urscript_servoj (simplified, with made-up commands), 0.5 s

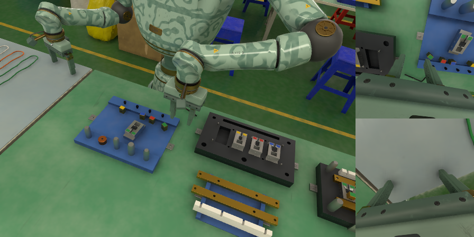R joints 5 -1 14 102 130 131 118, 359 -310 14, 0 0 -100, 0 -100 0, 110. L joints 61 62 -87 120 90 -90 99, 343 277 107, 0 0 -100, 21 -98 0, 46. Torso joints 431. Base. Camera 794 529 644, -59 -35 -73, -60 80 11
right: servoj([0.0956, -0.0253, 0.2408, 1.7855, 2.2743, 2.2873, 2.0605])
right: rq_move(0)
left: servoj([1.0611, 1.0880, -1.5221, 2.0951, 1.5678, -1.5712, 1.7338])
left: rq_move(149)
set_torso([0.431])
set_base([0.000, 0.000, 0.0000])

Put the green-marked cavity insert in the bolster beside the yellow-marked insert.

right: servoj([0.0944, -0.0256, 0.2406, 1.7874, 2.2743, 2.2882, 2.0603])
left: servoj([1.1192, 0.6922, -1.5249, 1.8047, 1.6150, -1.6623, 1.8115])
set_base([0.000, 0.000, -0.0005])
